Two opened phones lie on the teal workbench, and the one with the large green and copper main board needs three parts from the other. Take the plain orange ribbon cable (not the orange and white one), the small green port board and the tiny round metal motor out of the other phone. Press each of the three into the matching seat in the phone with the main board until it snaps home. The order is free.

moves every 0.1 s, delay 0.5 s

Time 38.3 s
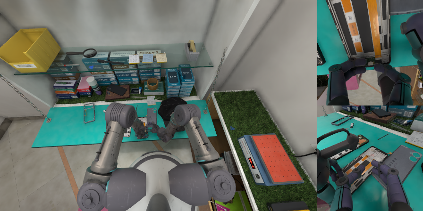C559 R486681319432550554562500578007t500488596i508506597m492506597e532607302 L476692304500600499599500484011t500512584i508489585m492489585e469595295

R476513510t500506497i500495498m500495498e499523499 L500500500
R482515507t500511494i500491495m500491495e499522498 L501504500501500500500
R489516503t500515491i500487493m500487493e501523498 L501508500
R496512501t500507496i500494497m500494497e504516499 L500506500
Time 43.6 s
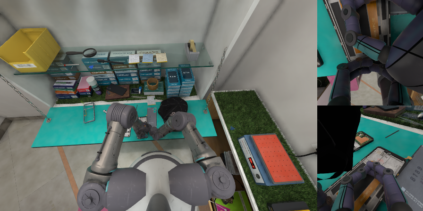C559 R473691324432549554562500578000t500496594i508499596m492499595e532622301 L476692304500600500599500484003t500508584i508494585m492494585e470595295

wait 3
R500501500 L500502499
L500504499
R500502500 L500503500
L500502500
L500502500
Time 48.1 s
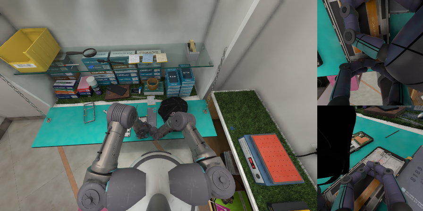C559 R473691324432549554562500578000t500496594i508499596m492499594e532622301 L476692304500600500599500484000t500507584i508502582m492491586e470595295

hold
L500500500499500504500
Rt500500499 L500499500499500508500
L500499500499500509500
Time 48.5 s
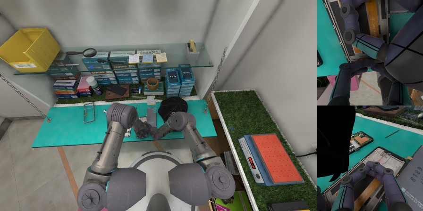C559 R473691324432549554562500578000t500496594i508499596m492499594e532622301 L476692304500600500599500484000t500507584i508502582m492491586e470595295

Rt500501500 L500500500499500508500
Rt500501500 L500500500500500505500
hold
hold
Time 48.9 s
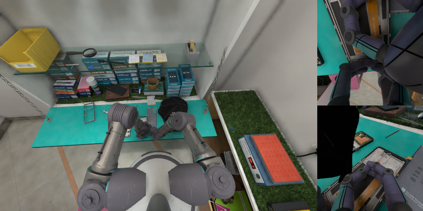C559 R473691324432549554562500578000t500495594i508499596m492499594e532622301 L476692304492600499598508484000t500507584i508502582m492491586e473595295

hold
Lt500491494
hold
hold
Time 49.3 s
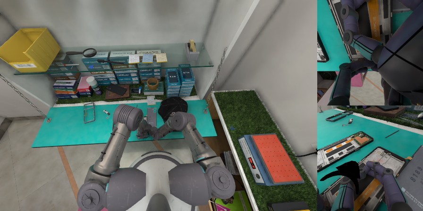C559 R473691324432549554562500578000t500495594i508499596m492499594e532622301 L476692304486599499598513484000t500507584i508502582m492491586e476596294

hold
L500499498e499499500
L501499496e500500500
L501499495
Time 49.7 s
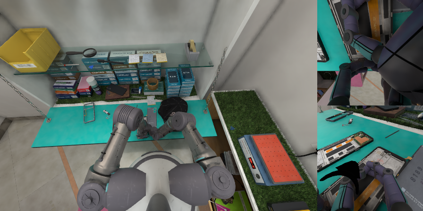C559 R473691324432549554562500578000t500495594i508499596m492499594e532622301 L476692304486599499598513484000t500507584i508502582m492492586e476596294

R501500499 L500497495t500491494i500503498m500515489
R506489498 L493492496501501500500
R512477497 L483488498e488488500
R521473495498500498500 L473491502501502500500e479491503
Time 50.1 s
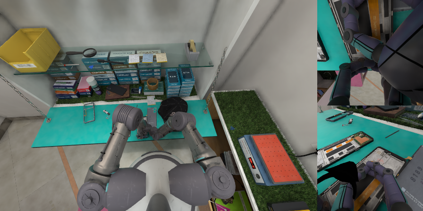C559 R473691324432549555562500578000t500495594i508499596m492499594e532622301 L476692303486599498598513485000t500507584i508502582m492492586e475596294

R531475494497500496500 L466497506501503500500e475497505
R537479494496500495500t500501500 L463500507500503501500e474500505
R539482494495500494500 L463501507500503501500
R540482494495500494500 L464502507500504500500
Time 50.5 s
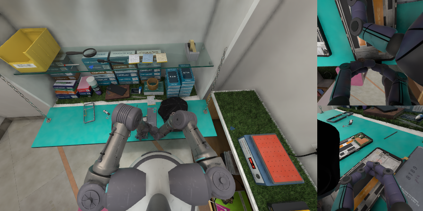C559 R477684323432550554562500578000t500496594i508499596m492500595e534617302 L471689302487599499598513483000t500507584i508502582m492492586e473592293

R539483495496500495500m500499500e531473495 L467503506500503500500
R531487496497500496500 L477506504501502500500
R521491497497500497500 L489508502
R510495498 L496506501
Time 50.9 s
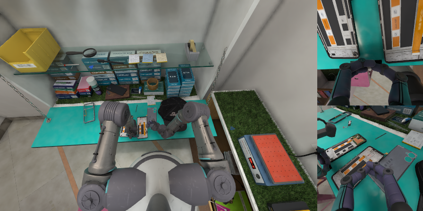C559 R494675320437559550562500578000t500496594i508499596m492500595e544602303 L455689305486599500597514479000t500507585i508502582m492492586e462591295

R503498499
hold
hold
L501501500
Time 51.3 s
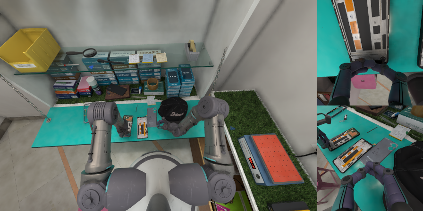C559 R506670319440564548563500578000t500496594i508499596m492500595e555593301 L446692307486599501596514476000t500507585i508502582m492492586e454594296

L501502500
L501502500
Rm500499500
hold
hold
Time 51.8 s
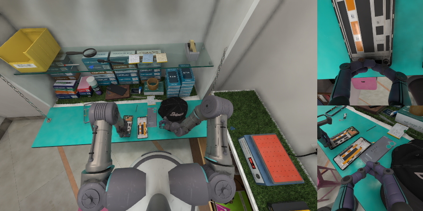C559 R506670319440565547563500578000t500496594i508499596m492500596e555592301 L446692307486599501596514476000t500507585i508502582m492492586e454595297

R500500500 L500500500
L500501500
L499502499
Rt500502499 L499502499
L500501500
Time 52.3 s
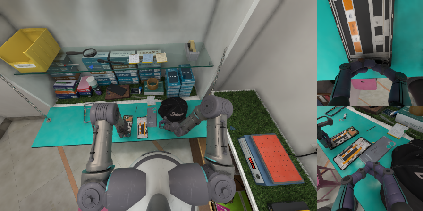C559 R506670319440565547562500578000t500496594i508499596m492500596e555592301 L446693307486599501596514476000t500507585i508502582m492492586e454596297

Lt500491495m500515487
Rm500499499
hold
hold
L500502499499500497500
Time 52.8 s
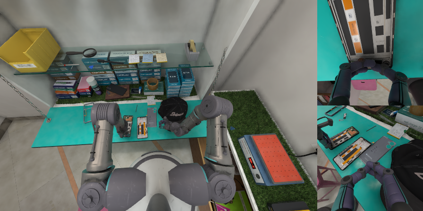C559 R506670319440565547562500578000t500496594i508499596m492500596e555592301 L446693307486599501596514476000t500507584i508502582m492492586e455596297

L500503500499500493500
L499504500500500492500
Rm500498500 L499504500500500493500m500515489
L500504500500500496500
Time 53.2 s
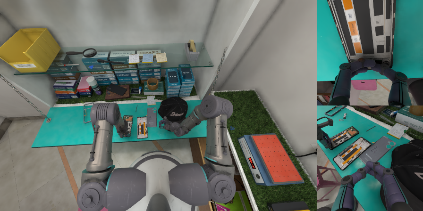C559 R506670319440565547562500578000t500496594i508499596m492500595e555592301 L446693307486599501596514476000t500507584i508502582m492492586e455596297

Rt500502500 L499503500500500498500
hold
hold
L500502500t500493497m500511493
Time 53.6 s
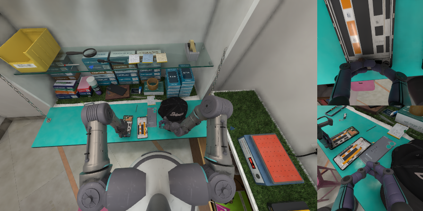C559 R506670319440565548562500578000t500496594i508499596m492500595e555592301 L446694307497600500597503476000t500507584i508502582m492491585e443597296

L500501500t500498499i500501499m500504498
Lt500501500i500499500m500500501
Lm500499500
Lt500502500i500499500
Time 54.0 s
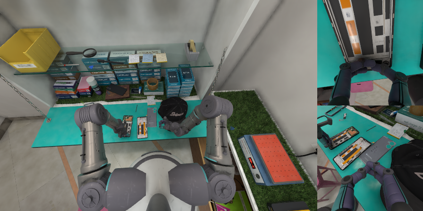C559 R506670319440565547562500578000t500496595i508499596m492499596e555592301 L446694307498600500597502476000t500507584i508502582m492491585e441597295

Li500498500m500498500
Lt500504500i500497500m500495500
Lt500508502i500491501m500491501
Lt500509502i500488502m500491501
L503495500501498500500t500508502m500492501
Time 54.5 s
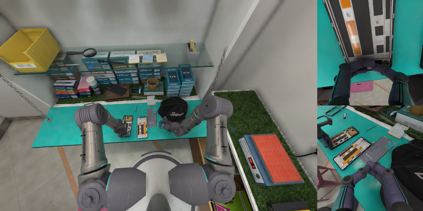C559 R506670319440565547562500578000t500496595i508499596m492499596e555592301 L446694307498600500597502476000t500508583i508501582m492491584e441597295

L508487502502496500500t500507501
L518484504504493499500t500501500i500497501m500501500
L527487506507488498500t500497500m500504500
L532492507507486498500t500496500m500506500
L535496508505486499500i500499500
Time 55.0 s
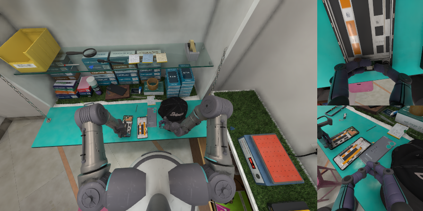C559 R506670319440565547562500578000t500496595i508499596m492499596e555592301 L447694307498600501597502477014t500514584i508492584m492484585e443596295

L538502509500489499500
L541507511494492499500e487514506
L536508510492494499500e484519507
L527506506493497499500e491517505
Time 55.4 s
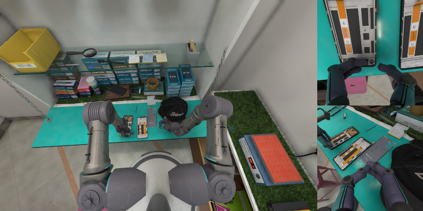C559 R506670319440565547563500578000t500496595i508499596m492499596e555592301 L456688309500600508600501491019t500516585i508488585m492484585e461591295

L516503504496499500500e497511503
Le499504501
L501500500
hold
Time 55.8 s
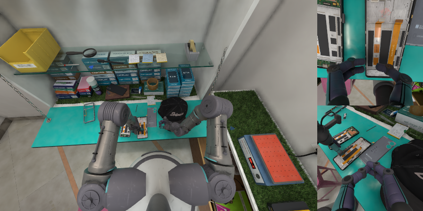C559 R506670319440565547562500578000t500496595i508499596m492499596e556592301 L475690314500600503600500507016t500514585i508487585m492487585e461596297

L500500500
L500503500
L500507501500499500500
L500507501
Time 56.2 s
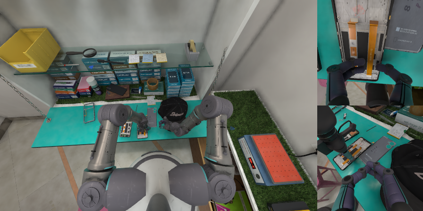C559 R506670319440565547562500578000t500496595i508499596m492499596e555592301 L479691315500600500600500508016t500514585i508487585m492487585e460599297

L500505500
L500503500
L500502500
L500502500
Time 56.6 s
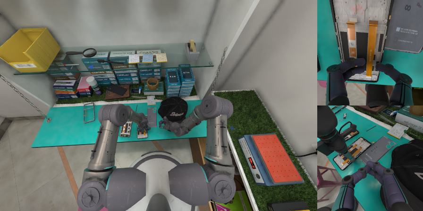C559 R506670319440565547562500578000t500496595i508499596m492499596e555592301 L479693315500600500600500509016t500514585i508487585m492487585e461600298

Lt500500501
L499502499500500500500
hold
hold
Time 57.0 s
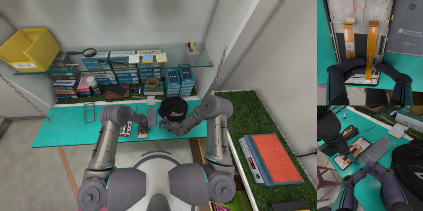C559 R506670319440565548562500578000t500496595i508499596m492499596e555592301 L479694315500600500600500509015t500513583i508487585m492487585e461601298

Lt500501502
hold
Lt500502502
hold
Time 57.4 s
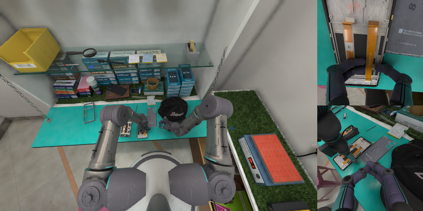C559 R506670319440565547562500578000t500496595i508499596m492499596e555592301 L479694315500600500600500509014t500513583i508487585m492487585e461601298

Lt500502503
Lt500502503
hold
Lt500498501i500504500m500504500
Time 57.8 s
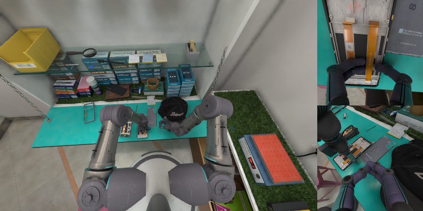C559 R506670319440565547562500578000t500496595i508499596m492499596e555592301 L479694315500600500600500509014t500513583i508487585m492487585e461601298

Lt500496501i500505500m500505500
Li500505500m500505500
Lt500497501i500505500m500505500
Lt500497501i500505500m500505500
Lt500500499i500501499m500502499
